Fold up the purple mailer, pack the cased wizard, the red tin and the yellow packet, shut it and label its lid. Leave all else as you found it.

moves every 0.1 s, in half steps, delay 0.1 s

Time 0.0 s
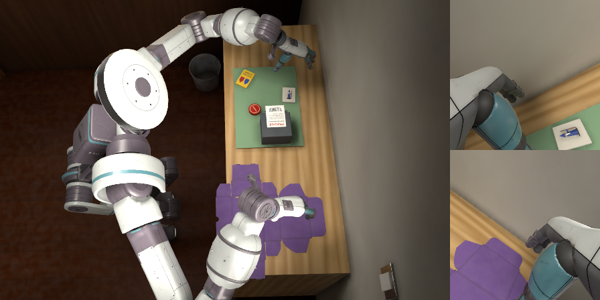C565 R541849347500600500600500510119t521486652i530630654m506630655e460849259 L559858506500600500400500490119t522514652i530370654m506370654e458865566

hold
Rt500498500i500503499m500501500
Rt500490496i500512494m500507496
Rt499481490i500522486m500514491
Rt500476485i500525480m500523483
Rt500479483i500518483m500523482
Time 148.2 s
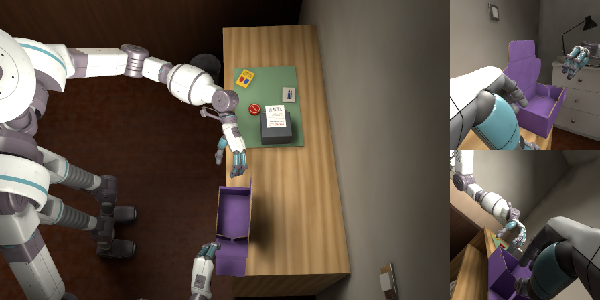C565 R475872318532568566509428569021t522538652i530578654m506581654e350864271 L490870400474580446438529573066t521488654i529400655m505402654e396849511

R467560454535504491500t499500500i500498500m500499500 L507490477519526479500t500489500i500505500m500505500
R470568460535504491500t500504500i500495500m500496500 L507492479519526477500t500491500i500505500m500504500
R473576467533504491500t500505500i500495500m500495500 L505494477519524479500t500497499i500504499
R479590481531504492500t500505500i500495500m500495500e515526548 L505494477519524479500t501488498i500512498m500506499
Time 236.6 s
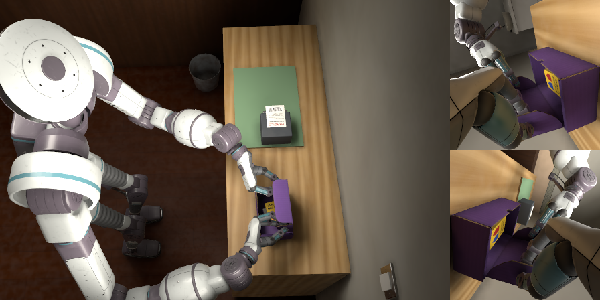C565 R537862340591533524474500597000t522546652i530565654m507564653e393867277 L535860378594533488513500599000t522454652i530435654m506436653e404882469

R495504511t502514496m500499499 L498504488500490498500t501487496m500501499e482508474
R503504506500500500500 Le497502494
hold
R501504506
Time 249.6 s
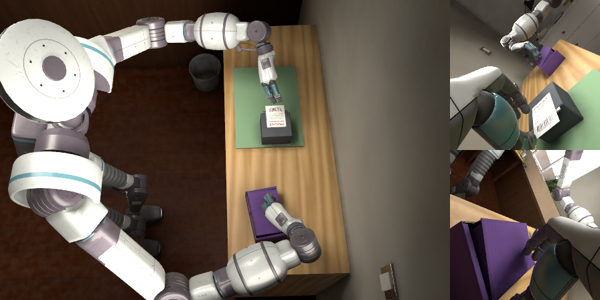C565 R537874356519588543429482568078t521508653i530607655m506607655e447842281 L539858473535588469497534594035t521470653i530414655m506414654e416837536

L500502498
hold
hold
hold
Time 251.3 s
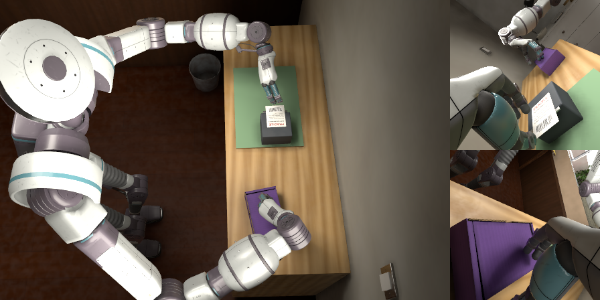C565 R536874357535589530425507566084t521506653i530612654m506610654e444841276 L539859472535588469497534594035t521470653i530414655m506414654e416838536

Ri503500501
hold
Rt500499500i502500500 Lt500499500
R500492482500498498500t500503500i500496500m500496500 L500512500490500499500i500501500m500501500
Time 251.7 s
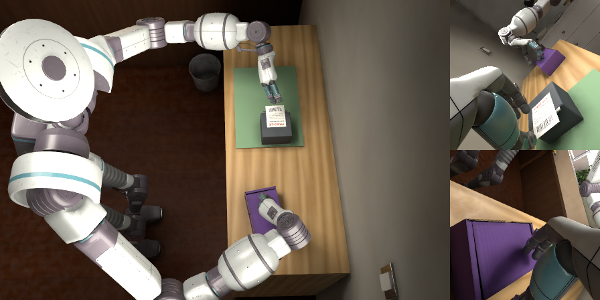C565 R536874357535589530425507566084t521506653i531611655m506610654e444840276 L538859472535588469497534594035t521470653i530414655m506414654e416837536

R498470456503496495500t500506500i499492500m500493500 L500530500476500499500m501500500
R494460430511492492500t500510500i499489500m500490500 L500546498464500499500t500498500m501500500
R487466419517490492500t500510500i499489500m500489500 L500546498460500500500t501494499i500503500m500501500
R480488410523486491500t500510500i500489500m500489500 L499546494462500499500t500499500i500501500
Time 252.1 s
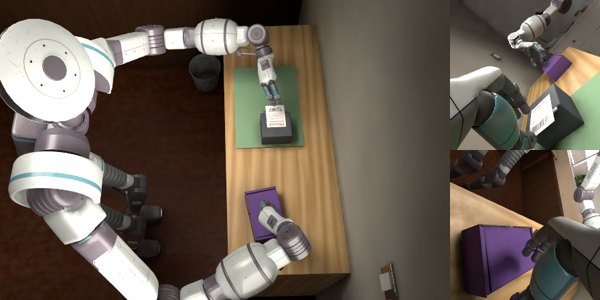C565 R535868347537586536423507563068t521513654i530602655m506602655e442838271 L539864472536581453497551586033t521468653i530415655m506415654e414843532

R477498406527484488500t500509500i500490500m500495500 L500540488464500499500t500497500i500502500
R477510408529484488500t500508500i500495500m500495500 L501530478471500498500t500494499i500504499m500502500
R480520416527486488500t500502500i500496500m500496500 L502516469482500498500t500501500i500501500m500500501
R488536427525486489500t500503500i500494500m500493500 L502500471t500497499i500503499m500502499
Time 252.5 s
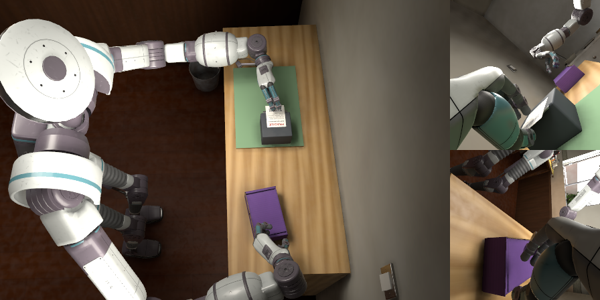C565 R531867330538574555417502556048t521524654i530592655m506593655e431838262 L539871468536568436498569572025t522463653i530419654m506416654e412854522

R498554442521486489500t500504500 L502492482t500501501i500500501m500502500
R508572456519488491500t500505500i500494500m500495500 L501488492t500497501i500503501m500505500
R518586469517490492500t500505500m500496500e514518526 L500488500i500503501
R516572482511494494500t500505500 L500488502t500496500i500506500m500505500
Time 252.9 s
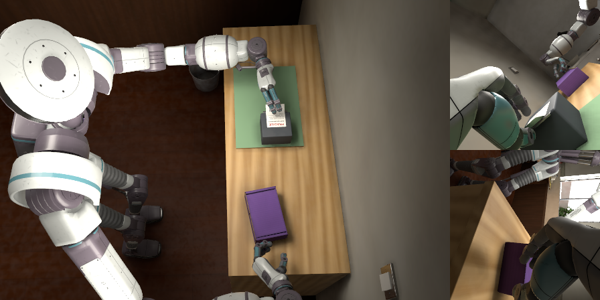C565 R531878319538562569412500548037t521528654i530585655m506586655e426841262 L539869464536567435498570571022t522463654i530421655m506420655e412856520

R509538493t500502500i500498500m500499500 L500488502498500500500i500503499m500501500
Rt500507498i500495499m500497499 Lt500493498i500505498m500502499
Rt500502500i500499500m500499500 L498500502t500498500i500503500m500502500
Rt500501500i500501500 L499504504t500496500i500503501m500505500
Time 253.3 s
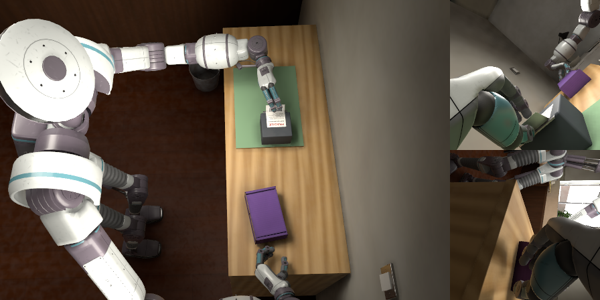C565 R532885317537558572411500546028t522533653i530581654m506583654e429843265 L539867465536566434498571571012t522457653i530426654m506423654e412855520

L501504504i500503501
L501504504t500496500i500506500m500505500
L501504504t500496500i500506500m500505500
Lt500496500i500506500m500505500
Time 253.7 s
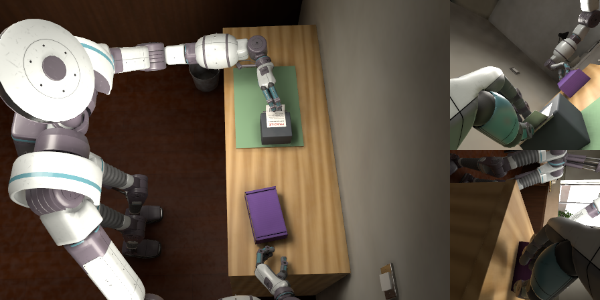C565 R532885317537559572411500546029t521533653i530583655m506583654e428843265 L539868465536566434498571570004t522454653i530431655m506428654e412855520

Lt500496500m500505500
Lm500502500
L500502500t500494498i500506498m500501499
Lt501488495i500510496m500502498
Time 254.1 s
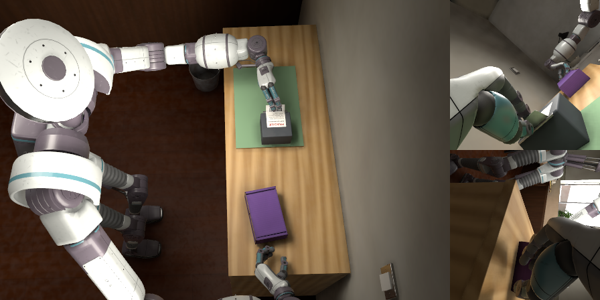C565 R532885317537559572411500546029t521533653i530583655m506583654e428843265 L539868466536566434498571570000t522452654i530434655m506432655e412855520

Lt501484494i499512495m500504498
Lm500504498
L499490492i499512495m500505498e499494508
L501474480
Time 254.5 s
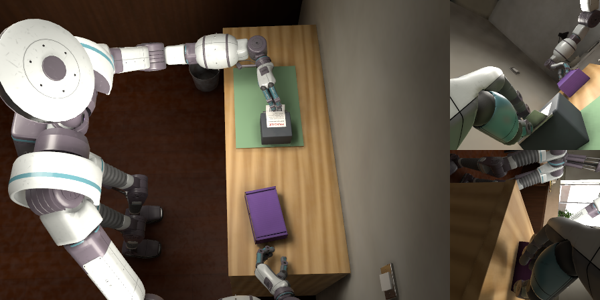C565 R532885317537559572411500546029t521533653i530583655m506583654e428843265 L539868466536566434498571570000t521450653i529436655m506433654e412855520

L502460469t502485495
L501454464500500500500
L501452464
L501448464
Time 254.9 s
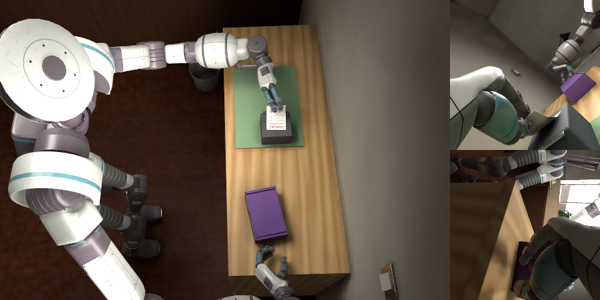C565 R532885317537559572411500546029t521533653i530583655m506583654e428843265 L539860460536567435498571571000t521450653i530436655m505433654e413854521

L500446458
L499444448500498500500
L495450432500496500500e504498499
L491460418500494500500e499504496
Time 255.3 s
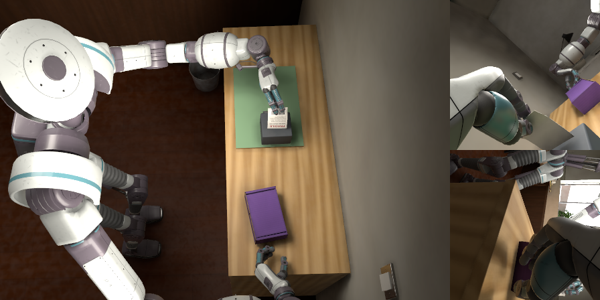C565 R532885317537559572411500546029t521533653i530583655m506583654e428843265 L539849450536567435497570571000t521450653i530436655m505433654e415853522

L483474407498490498500e489514491
L476488400498486498500
L469498395498482498500
L469500393500482500500
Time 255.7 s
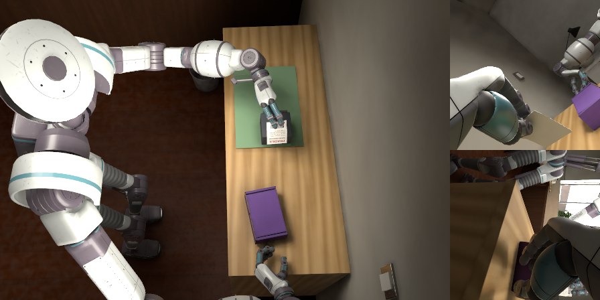C565 R532885317537559572411500546029t521533653i530583655m506583654e428843265 L536845431541567438492570571000t521450653i530436655m505433654e414855521

L469504391500482500500
L471504393500482498500
L469506393498480498500
L469504393498482498500
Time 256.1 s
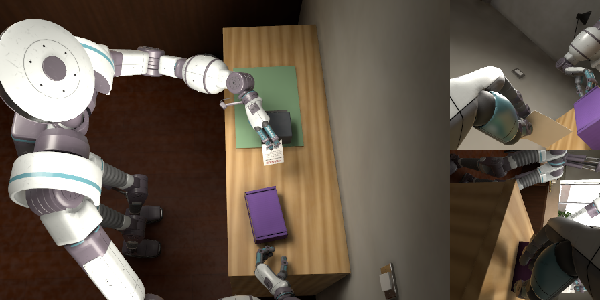C565 R532885317537559572411500546029t521533653i530583655m506583654e428843265 L530845410549567444483570569000t521450653i530436655m505433654e411859517

L467504392500482500500e490552425
L469504389500482500500e481572390
L473504391500482500500e473578364
L479508392500484498500e472572354
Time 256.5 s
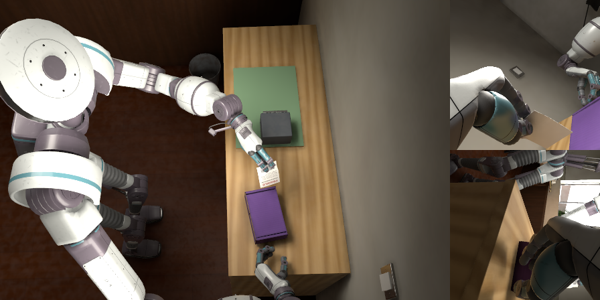C565 R532885317537559572411500546029t521533653i530583655m506583654e428843265 L524846388556567450474571566000t521450653i530436655m505433654e409869503

L489512394500488498500e479556362
L500522395500492500500
L512524397e516516411
L516528397e542496452
